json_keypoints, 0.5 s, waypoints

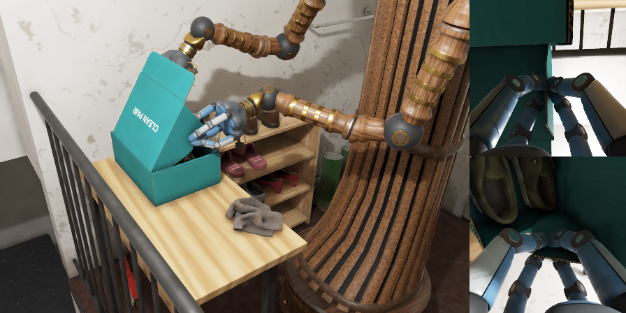R 646 -447 207, 68 1 -73, 52 -71 47, 2, tips 0 -11 177, 10 0 177, -1 11 177, -11 1 177. L 640 -169 180, 97 4 -23, -19 73 -66, 1, tips 0 10 177, 11 -1 178, 0 -10 178, -12 1 178. Base. Camera 1120 840 777, -45 -73 -51, -85 52 1
{"right": {"points": [564.8, -448.5, 295.3, 640.5, -439.2, 201.9, 652.1, -455.2, 212.4], "thumb": [0.0, -11.2, 176.7], "index": [10.1, 0.0, 176.6], "middle": [-1.4, 10.7, 177.5], "ring": [-10.7, 0.8, 177.3]}, "left": {"points": [523.8, -173.5, 208.0, 638.4, -161.2, 173.2, 642.3, -176.2, 186.9], "thumb": [0.0, 10.4, 176.9], "index": [11.2, -1.0, 177.9], "middle": [-0.1, -10.0, 178.3], "ring": [-11.6, 0.9, 178.3]}, "base": [0.0, 0.0, 0.000]}

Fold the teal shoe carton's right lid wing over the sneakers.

{"right": {"points": [555.4, -449.6, 272.8, 633.8, -439.8, 181.9, 644.1, -454.0, 191.5], "thumb": [1.0, 8.9, 162.3], "index": [-14.9, 11.0, 158.6], "middle": [-0.1, -23.9, 149.8], "ring": [24.5, -2.9, 149.2]}, "left": {"points": [517.5, -174.7, 179.1, 635.0, -163.6, 155.3, 637.4, -178.3, 168.7], "thumb": [2.0, -13.5, 159.1], "index": [-22.6, 4.3, 153.0], "middle": [-5.3, 30.3, 144.2], "ring": [22.4, -14.2, 152.3]}, "base": [0.1, 0.1, 0.000]}
